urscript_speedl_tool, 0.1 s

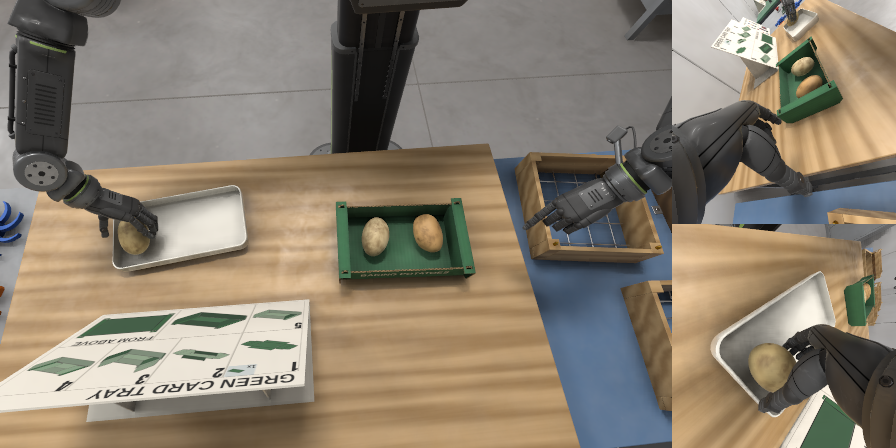R -423 696 263, -17 88 -43, 92 30 25, 73, tips 12 -4 104, 18 82 105, 3 82 105, -11 83 103, -23 80 90. L 417 602 260, 0 100 0, 92 0 39, 61, tips 12 11 103, 13 -89 104, 5 -37 62, -8 -34 55, -18 -33 50. Base. Camera 745, 2 93 37, 100 -2 0

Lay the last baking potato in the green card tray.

speedl(in_tool([0.000, 0.000, 0.000, 0.00, 0.00, 0.00]), a=5) # right
rq_move(23) # right
set_thumb([0.000, 0.000, 0.000]) # right
set_index([0.000, 0.000, 0.000]) # right
set_middle([0.000, 0.000, 0.000]) # right
set_ring([0.000, 0.000, 0.000]) # right
set_little([0.000, 0.000, 0.000]) # right
speedl(in_tool([0.000, 0.000, 0.000, 0.00, 0.00, 0.00]), a=5) # left
rq_move(62) # left
set_thumb([0.000, 0.000, 0.000]) # left
set_index([0.000, 0.000, 0.000]) # left
set_middle([0.000, 0.000, 0.000]) # left
set_ring([0.000, 0.000, 0.000]) # left
set_little([0.000, 0.000, 0.000]) # left
set_base([0.000, 0.000, 0.00])
